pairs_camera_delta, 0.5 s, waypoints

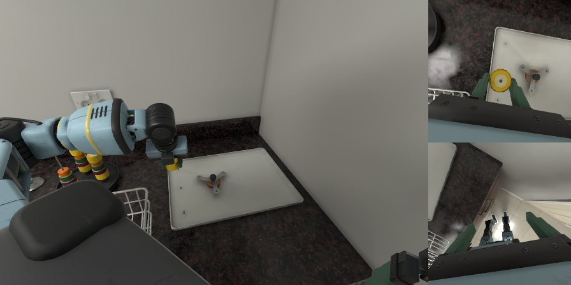R 235 189 193, 12 72 69, 82 32 -47, 110. L -138 72 628, -5 58 81, 99 -9 13, 42. Base. Head 35 34. Camera 553, 0 -83 -56

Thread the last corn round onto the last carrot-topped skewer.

R: position x=+0 y=+0 z=+0 | L: position x=-123 y=-16 z=-27 rotation rx=+0.0 ry=-0.3 rz=+0.4 grip=-10 | base forward=+0 left=+0 turn_left=+0.0 | head pan=-0.1 tilt=+0.0
